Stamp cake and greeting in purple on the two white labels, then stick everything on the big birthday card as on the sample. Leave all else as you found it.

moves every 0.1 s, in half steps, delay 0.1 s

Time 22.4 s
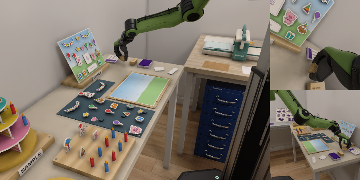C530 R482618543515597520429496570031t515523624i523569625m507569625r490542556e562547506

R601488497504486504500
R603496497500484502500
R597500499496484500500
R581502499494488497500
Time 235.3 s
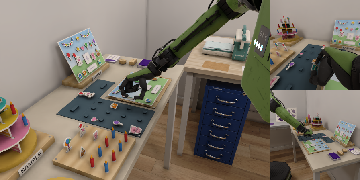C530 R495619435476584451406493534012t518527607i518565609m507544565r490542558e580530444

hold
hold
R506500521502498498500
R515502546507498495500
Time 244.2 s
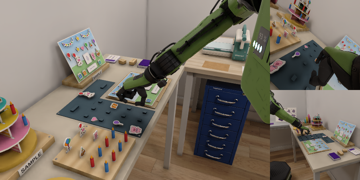C530 R496620424489599507403487522017t517525607i517569608m507544574r490540566e583534442

R518510391509502493500
R512512409505500491500
R508510430503498490500
R506506462501498494500
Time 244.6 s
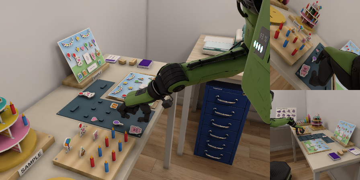C530 R499621403493599513403490522017t517525607i517569608m507544574r490540566e596564418

hold
hold
R502502498
hold
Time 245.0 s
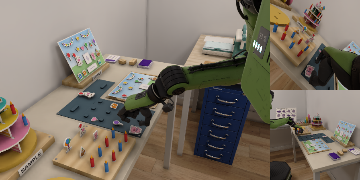C530 R499622401495599513403492521017t517525607i517569608m507544574r490540566e597569411

hold
R502500496500500500500t500496500i500504500
R505502492498500500500t498491501i499509500
R505506492t498492500
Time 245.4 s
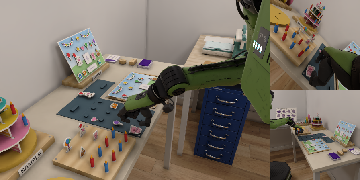C530 R500622400495599512403492521020t517523607i517571608m507544574r490540566e597570411

R503510494t499495500
R500512498500500498500
R500512498
R500512500
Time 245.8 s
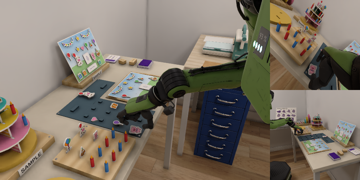C530 R500624399496599512403493521030t516516607i516578608m507544574r490540566e597571409

R500514500
R500514500500498500500
R500514498
R500512498498500500500
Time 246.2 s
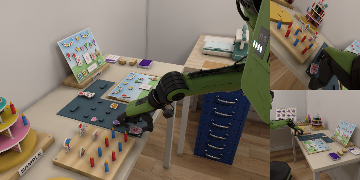C530 R500627399496599512402494521030t516516607i516578608m507544574r490540566e598572407

R500510500
hold
R500502500
hold
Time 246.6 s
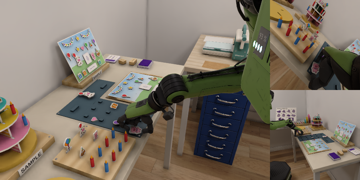C530 R500629399496599511402494521030t516516607i516578608m507544574r490540566e598573406

hold
R500500500t500503499i500497499
Rt501505499i501496499
Ri501495500
Rt501504500i501495500
Ri500495500
